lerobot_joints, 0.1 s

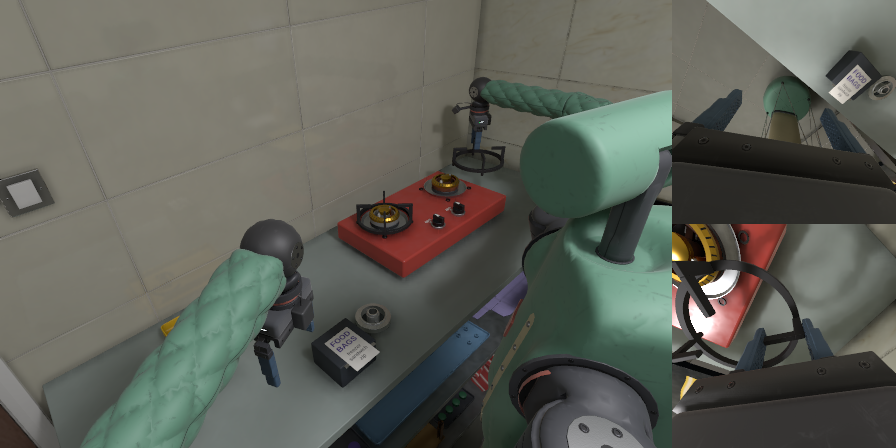R joints 73 108 -76 75 95 -89 -52, 351 -1076 216, 0 -1 -100, 33 -95 1, 50. L joints 99 51 -78 138 107 -98 89, 486 145 319, 0 0 -100, 0 -100 0, 110. Torso joints 634. Base. Camera 193 521 863, 38 -75 -54, -91 -40 -7
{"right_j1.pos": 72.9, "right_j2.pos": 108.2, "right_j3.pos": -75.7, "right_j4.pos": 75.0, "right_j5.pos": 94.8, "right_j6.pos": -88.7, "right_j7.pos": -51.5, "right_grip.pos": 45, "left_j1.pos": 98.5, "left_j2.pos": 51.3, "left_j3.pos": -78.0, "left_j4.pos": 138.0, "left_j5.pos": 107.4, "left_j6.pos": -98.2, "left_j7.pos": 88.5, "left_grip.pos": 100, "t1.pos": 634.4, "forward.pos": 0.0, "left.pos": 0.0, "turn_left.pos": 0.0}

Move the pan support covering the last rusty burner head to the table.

{"right_j1.pos": 72.4, "right_j2.pos": 108.6, "right_j3.pos": -78.3, "right_j4.pos": 70.6, "right_j5.pos": 96.5, "right_j6.pos": -86.9, "right_j7.pos": -56.4, "right_grip.pos": 36, "left_j1.pos": 98.5, "left_j2.pos": 51.3, "left_j3.pos": -78.1, "left_j4.pos": 137.9, "left_j5.pos": 107.4, "left_j6.pos": -98.2, "left_j7.pos": 88.5, "left_grip.pos": 100, "t1.pos": 634.6, "forward.pos": 0.0, "left.pos": 0.0, "turn_left.pos": 0.0}
